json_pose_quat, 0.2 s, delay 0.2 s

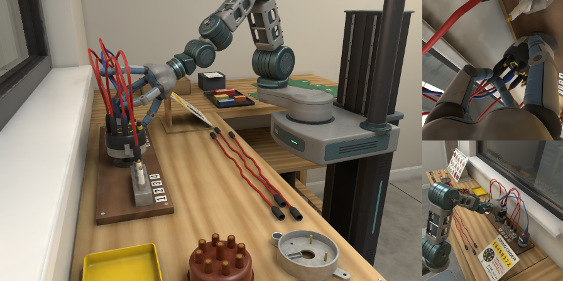R 656 -2 1034, 89 16 -42, -22 97 -9, 9, tips 0 -11 157, 99 0 156, 0 16 158, -98 0 156. Base. Camera 755 963 1283, -32 -88 -36, -94 34 -2
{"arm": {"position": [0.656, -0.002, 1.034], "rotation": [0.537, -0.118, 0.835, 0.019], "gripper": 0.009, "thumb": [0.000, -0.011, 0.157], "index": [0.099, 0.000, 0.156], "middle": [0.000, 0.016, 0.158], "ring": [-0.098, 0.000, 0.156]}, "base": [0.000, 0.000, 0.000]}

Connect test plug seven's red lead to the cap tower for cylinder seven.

{"arm": {"position": [0.657, -0.003, 1.024], "rotation": [0.511, -0.119, 0.851, 0.019], "gripper": 0.000, "thumb": [0.000, 0.002, 0.149], "index": [0.098, 0.000, 0.156], "middle": [0.000, -0.007, 0.144]}}
